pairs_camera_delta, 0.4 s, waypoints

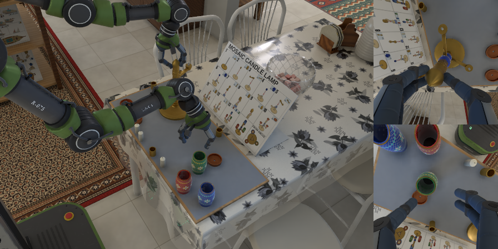R 34 62 1296, -4 69 72, -92 -31 25, 67, tips 0 -42 146, 12 42 147, -12 42 147. L -46 -246 1434, 24 63 74, -94 34 2, 22, tips 0 20 145, 12 -19 147, -12 -19 146. Base. Camera 1892, 3 -69 -72

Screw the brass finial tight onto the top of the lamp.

R: position x=+0 y=+0 z=+0 grip=+1 thumb thumb_x=+0 thumb_y=+0 thumb_z=+0 index index_x=+0 index_y=+0 index_z=+0 middle middle_x=+0 middle_y=+1 middle_z=+0 | L: position x=+1 y=-2 z=+2 rotation rx=-1.6 ry=+39.4 rz=+41.1 grip=-15 thumb thumb_x=+0 thumb_y=-13 thumb_z=-5 index index_x=+0 index_y=+10 index_z=-3 middle middle_x=+0 middle_y=+9 middle_z=-3 | base forward=+0 left=+0 turn_left=+0.0
